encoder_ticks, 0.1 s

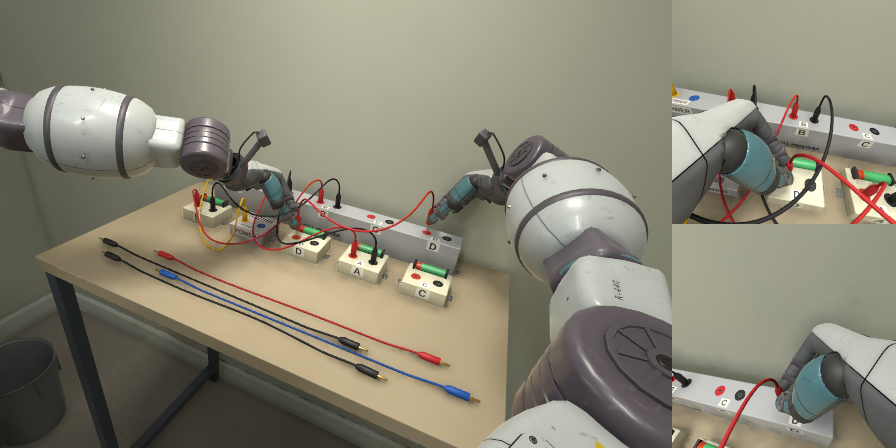R joints 129 35 -86 46 114 -57 19, 1047 -257 126, -8 60 -79, 99 0 -10, 0, tips 18 46 153, 24 71 155, 9 56 78. L joints 137 37 -102 94 64 -48 106, 923 30 82, 15 -59 -79, -92 -37 9, 0, tips 19 -47 154, 25 -72 156, 9 -56 78. Torso joints 286. Base. Camera 260 -314 483, 82 30 -48, 40 -91 11
3516,2443,1067,2567,3349,1396,2260,0,18,46,153,24,71,155,9,56,78,3602,2473,884,3116,2779,1497,3255,0,19,-47,154,25,-72,156,9,-56,78,286,0,0,2048

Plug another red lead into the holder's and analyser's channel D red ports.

3516,2444,1067,2567,3348,1396,2260,0,21,54,150,25,63,153,9,55,79,3602,2473,884,3116,2779,1496,3255,0,22,-59,150,26,-61,153,9,-56,78,286,0,0,2048
